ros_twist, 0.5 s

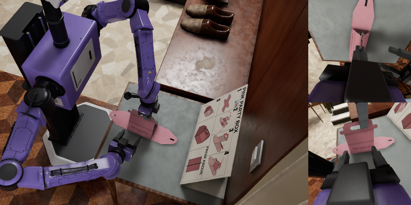R 414 -184 855, 9 89 -44, 100 -9 1, 70. L 452 -78 875, 2 -1 -100, -9 -100 1, 3. Base. Camera 632 -706 2052, -13 51 -85, 94 32 5

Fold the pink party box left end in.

right_twist: {linear: {x: 0.000, y: -0.002, z: -0.001}, angular: {x: -0.01, y: 0.00, z: -0.01}}
right_gripper: {position: 0.070}
left_twist: {linear: {x: 0.000, y: 0.000, z: 0.000}, angular: {x: 0.00, y: 0.00, z: 0.00}}
left_gripper: {position: 0.000}
cmd_vel: {linear: {x: 0.000, y: 0.000}, angular: {z: 0.002}}
